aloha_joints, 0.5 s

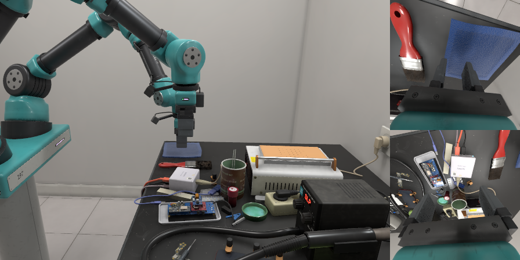R joints -10 39 95 -25 53 27, 666 -208 210, 0 0 -100, 0 100 0, 94. L joints -17 55 100 -33 37 46, 644 69 55, -1 0 -100, 0 100 0, 34. Camera 682 -981 460, 1 95 -32, 100 -1 1
[-0.292, 0.953, 1.747, -0.581, 0.639, 0.799, 0.37, -0.175, 0.686, 1.650, -0.439, 0.918, 0.464, 1.00]

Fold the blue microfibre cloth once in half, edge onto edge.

[-0.296, 1.024, 1.743, -0.636, 0.583, 0.869, 0.37, -0.175, 0.686, 1.650, -0.439, 0.918, 0.464, 1.00]
